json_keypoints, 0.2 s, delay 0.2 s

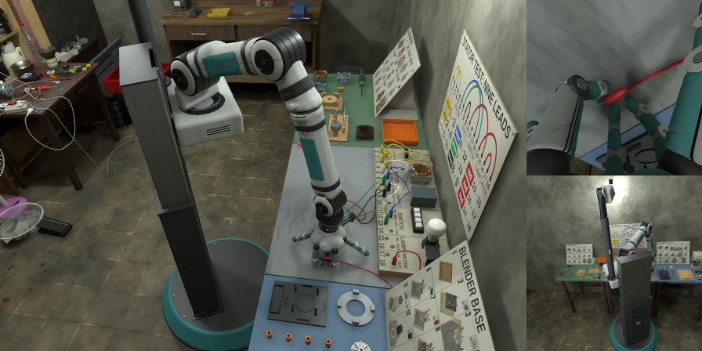R 320 -416 15, 0 0 -100, -56 -83 0, 25, tips 0 -20 147, 113 -36 129, 12 16 147, -12 17 146, -112 -36 130. Base. Camera -13 -1097 1017, 17 74 -66, 96 -28 -7
{"arm": {"points": [319.7, -415.9, 135.0, 332.8, -397.1, 15.1, 307.6, -434.1, 14.9], "thumb": [0.0, -19.8, 146.9], "index": [113.1, -36.3, 128.7], "middle": [12.3, 16.5, 146.6], "ring": [-12.0, 16.9, 146.3], "little": [-111.7, -36.5, 130.2]}, "base": [0.0, 0.0, 0.000]}

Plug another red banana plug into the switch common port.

{"arm": {"points": [319.6, -415.7, 134.8, 325.7, -407.2, 14.8, 314.5, -423.8, 14.7], "thumb": [0.0, -9.5, 147.0], "index": [113.2, -36.3, 128.6], "middle": [7.4, 9.9, 146.8], "ring": [-7.6, 10.3, 146.5], "little": [-113.0, -37.0, 128.9]}, "base": [0.1, 0.1, 0.000]}
